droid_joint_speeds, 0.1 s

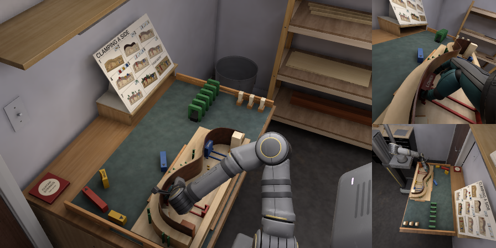R joints 75 54 71 133 -120 75 167, 454 -154 79, 49 -3 -87, 0 -100 4, 32, tips 12 8 105, 12 66 105, 5 38 53. Torso joints 591. Base. Camera 90 465 1105, 31 -65 -69, -90 -44 1

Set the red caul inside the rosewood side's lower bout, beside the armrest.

[0.00, 0.00, 0.00, -0.01, 0.01, 0.01, 0.01, 0.79, 0.000, 0.000, 0.000, 0.000, 0.000, 0.000, 0.000, 0.000, 0.000, 0.000, 0.000, 0.000, 0.00]
